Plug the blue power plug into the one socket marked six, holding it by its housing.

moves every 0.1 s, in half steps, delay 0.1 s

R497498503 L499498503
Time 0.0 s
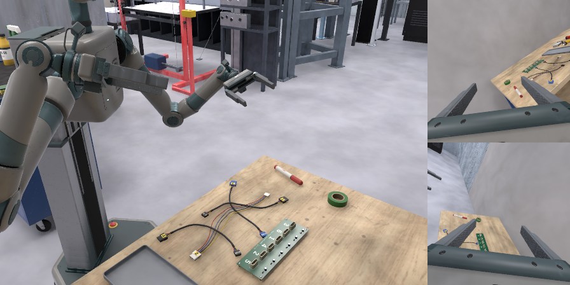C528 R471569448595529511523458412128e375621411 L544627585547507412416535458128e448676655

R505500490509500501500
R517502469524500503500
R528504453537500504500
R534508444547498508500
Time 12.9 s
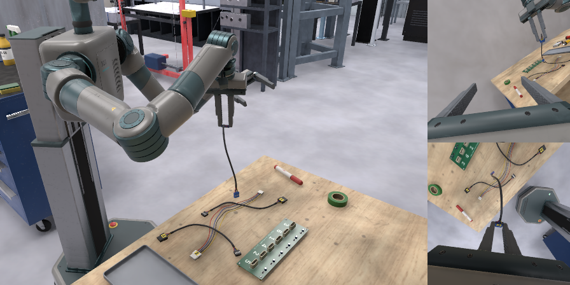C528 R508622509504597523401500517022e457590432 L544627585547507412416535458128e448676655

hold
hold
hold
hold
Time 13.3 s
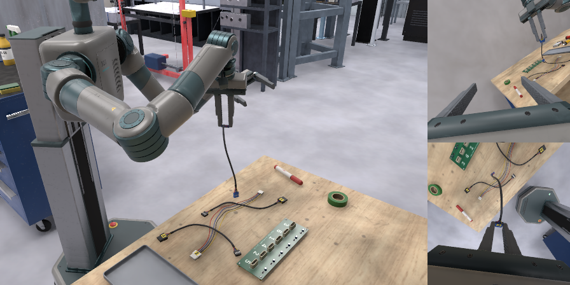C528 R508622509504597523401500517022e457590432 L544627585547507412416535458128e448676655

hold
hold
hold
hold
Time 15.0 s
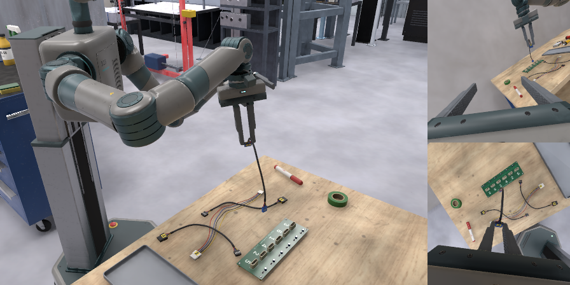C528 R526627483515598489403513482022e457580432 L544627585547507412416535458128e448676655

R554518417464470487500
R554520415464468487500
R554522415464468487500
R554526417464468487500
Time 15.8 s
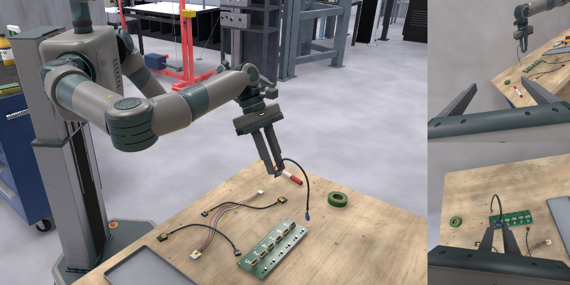C528 R543637456536585461417510444022e453583428 L544627585547507412416535458128e448676655

R527584455465466489500
R519596468466466488500e487548492
R509606484472472491500e487552494
R503608495480480492500e496550501
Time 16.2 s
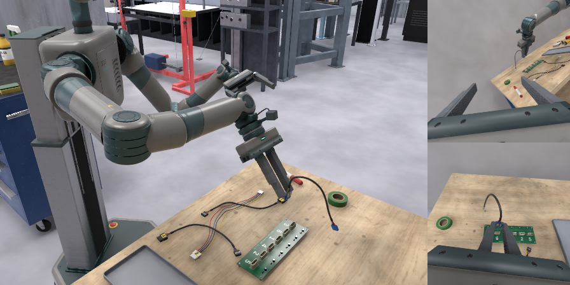C528 R547652450549574453429502429022e450591426 L544627585547507412416535458128e448676655

R498598501e503550508
R497586503495494497500
R498566501
R498548501
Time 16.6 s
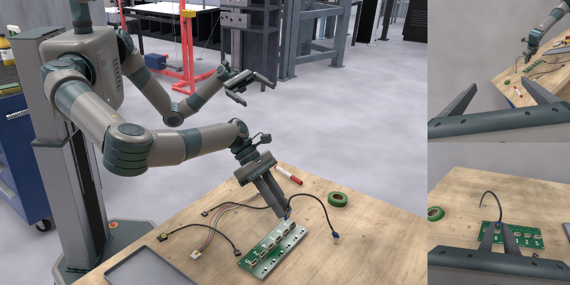C528 R548667450552571453433500426022e450598427 L544627585547507412416535458128e448676655

R498528501
hold
hold
hold
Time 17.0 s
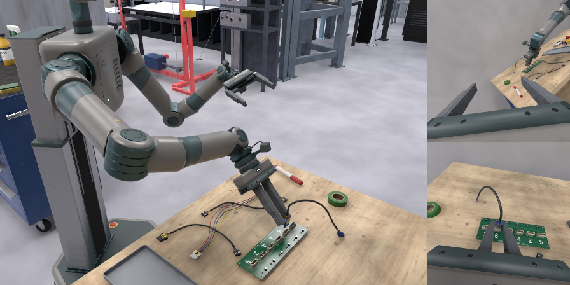C528 R548670449552571453433500426022e450600427 L544627585547507412416535458128e448676655

hold
hold
hold
hold
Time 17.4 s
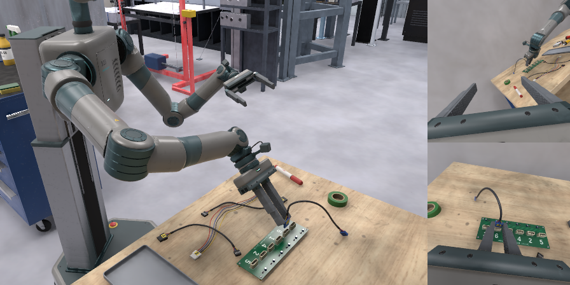C528 R548670449552571453433500426022e450600427 L544627585547507412416535458128e448676655

hold
hold
hold
R498506501
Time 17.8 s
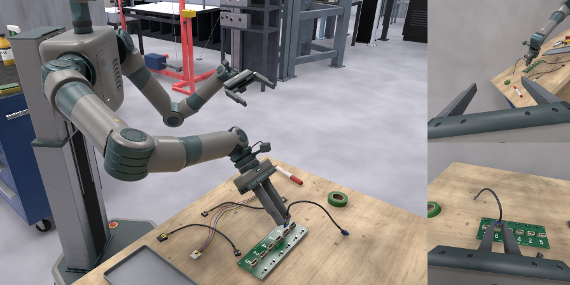C528 R548670449552571453433500426022e450600427 L544627585547507412416535458128e448676655

R501516502
R501520502
R501516502
R498510501
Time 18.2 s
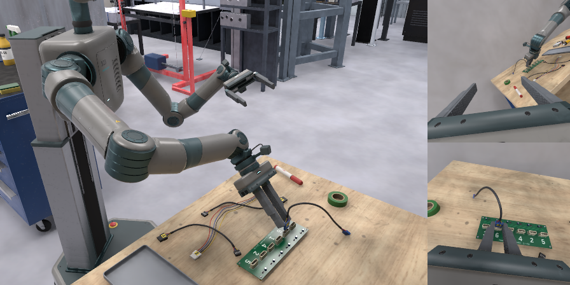C528 R548673450552571453433500426022e450601428 L544627585547507412416535458128e448676655

R498508501
R496508501
R496508501
R497512503
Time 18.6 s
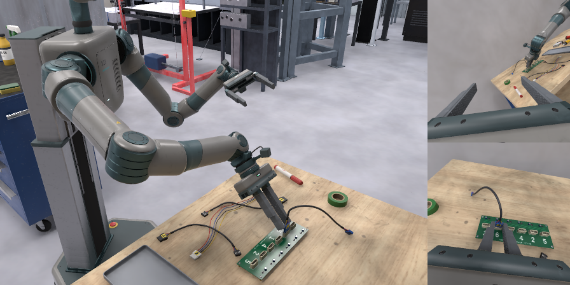C528 R548675449552571453433500426022e450602428 L544627585547507412416535458128e448676655

R498514501503500501500
R497514503
hold
R497510503
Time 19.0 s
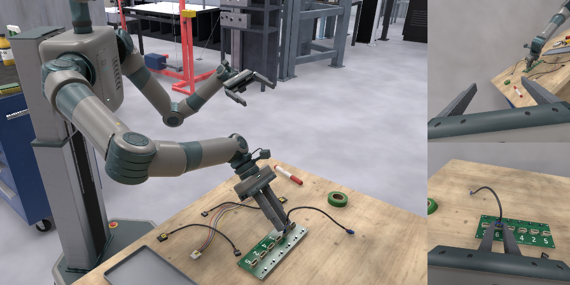C528 R548676449553570453433500426022e450603428 L544627585547507412416535458128e448676655

hold
hold
hold
R498512501
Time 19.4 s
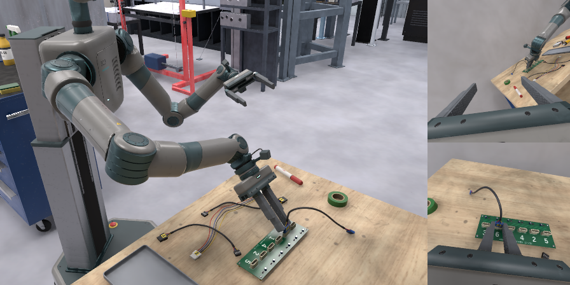C528 R548676449553571453433500426022e450603428 L544627585547507412416535458128e448676655

R498516501
R498520501503500503500
R498524501
R498528501504500505500
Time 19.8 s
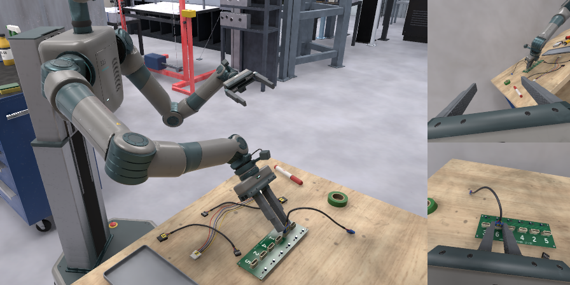C528 R548676449553570452433500426022e451604429 L544627585547507412416535458128e448676655

R498532501
R498536501
R498540501506500506500
hold
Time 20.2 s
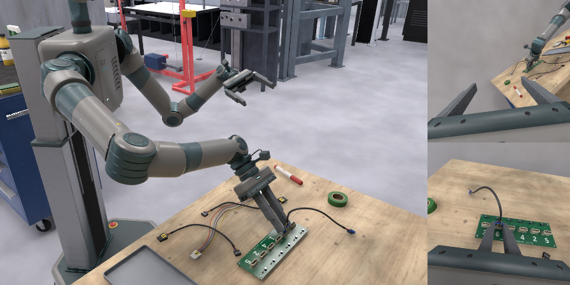C528 R548677449553570452432500426022e451605429 L544627585547507412416535458128e448676655

hold
R498532501
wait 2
R498522501504498505500e503498501
R498514501503498503500
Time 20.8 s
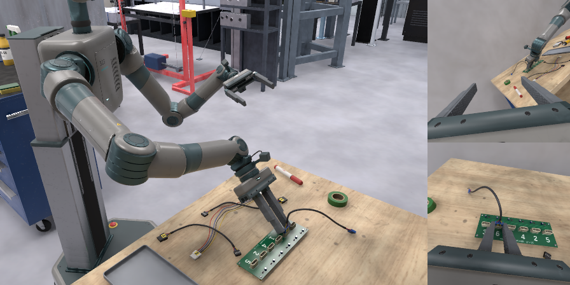C528 R548678449553570452432501426022e451605429 L544627585547507412416535458128e448676655

R498504501501498504500
R499498503501498502500
R499494503
R499490503
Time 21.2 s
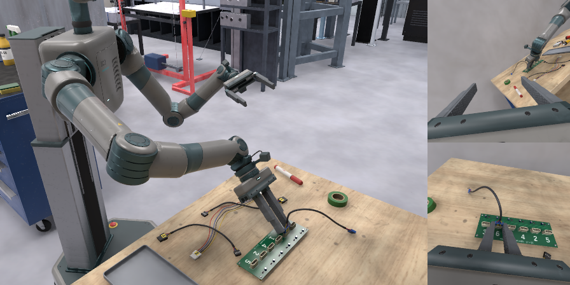C528 R548678449553570452432500426022e451604429 L544627585547507412416535458128e448676655

hold
hold
hold
R499494503
R499496503499500498516
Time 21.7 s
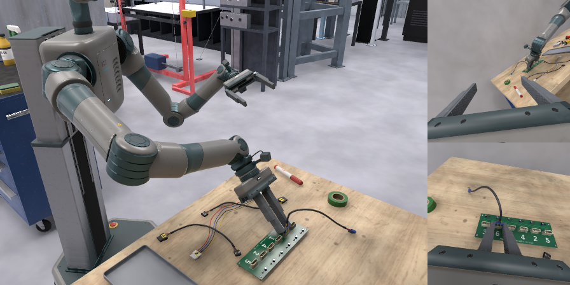C528 R548678449552571453433500426022e451603429 L544627585547507412416535458128e448676655

hold
hold
hold
R496498501
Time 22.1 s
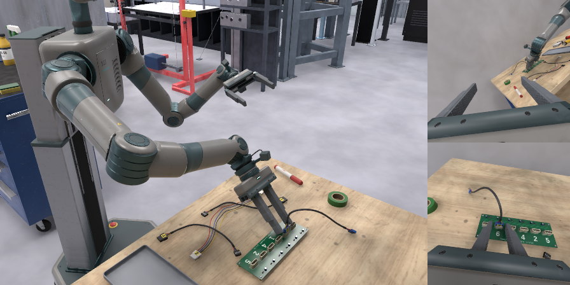C528 R548677450553571453433501426038e451604429 L544627585547507412416535458128e448676655

R487484511
R475466521
R463440534
R454418540e500464494
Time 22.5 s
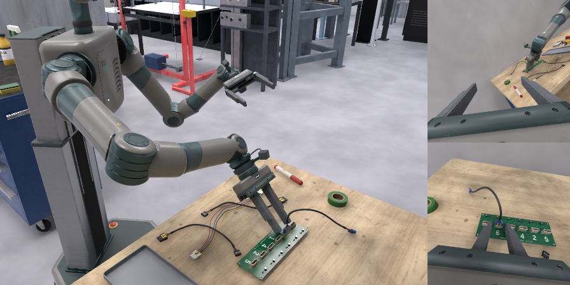C528 R546675451553571453433501426038e450602428 L544627585547507412416535458128e448676655

R454408540
R460408537
R467420528
R473434522
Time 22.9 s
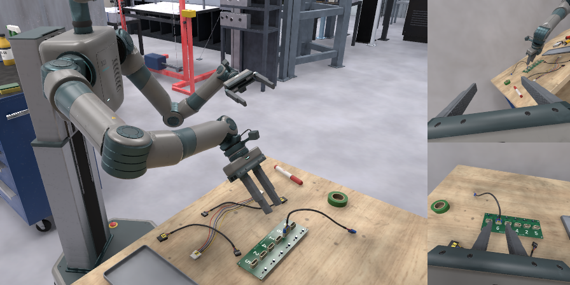C528 R539661457553570453433501426038e449596426 L544627585547507412416535458128e448676655

R484456514
R490476508
hold
hold
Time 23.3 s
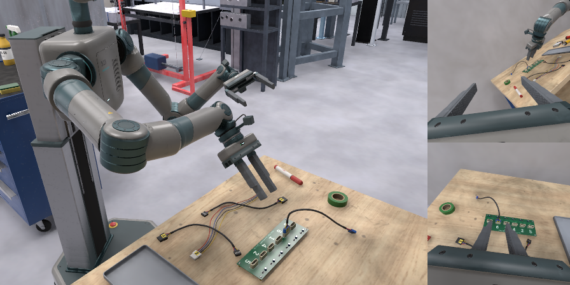C528 R537654459553571453433501426038e449594426 L544627585547507412416535458128e448676655

hold
hold
hold
hold
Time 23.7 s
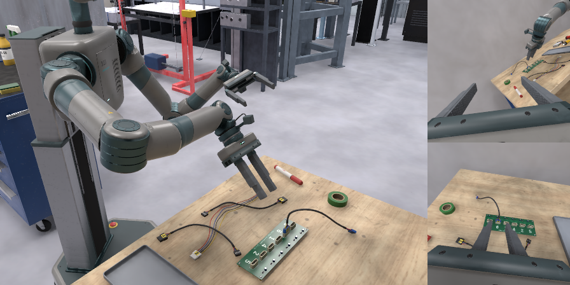C528 R537654460553571453433501426038e449593426 L544627585547507412416535458128e448676655

hold
hold
hold
hold
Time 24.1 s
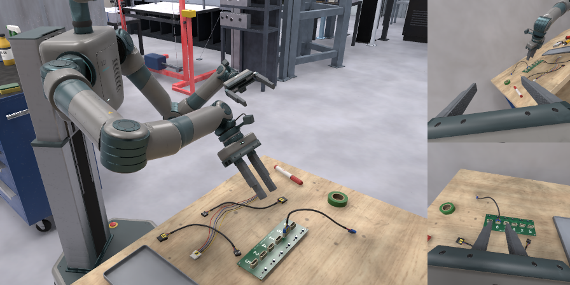C528 R537654460553571453433501426038e449593426 L544627585547507412416535458128e448676655

done
